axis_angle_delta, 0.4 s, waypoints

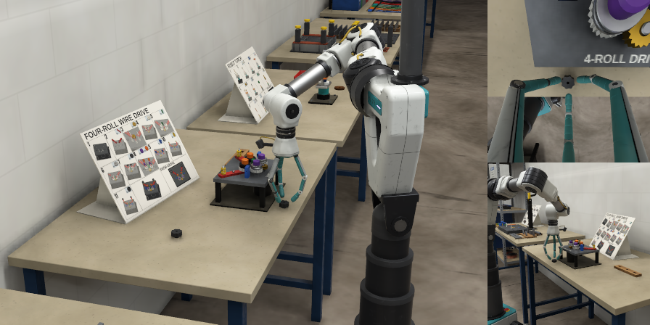R 212 -427 35, 0 0 -100, -80 -60 0, 38, tips 0 -25 199, 22 13 200, -22 13 199. Base. Camera 546 1626 927, -9 -93 -35, -99 10 -1

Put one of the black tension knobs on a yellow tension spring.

position: 0.3 0.1 -0.6; gripper: 3.8; thumb: 0.0 -0.1 0.0; index: 0.0 0.0 0.0; middle: 0.0 0.0 0.0
base: 0.0 0.0 0.1
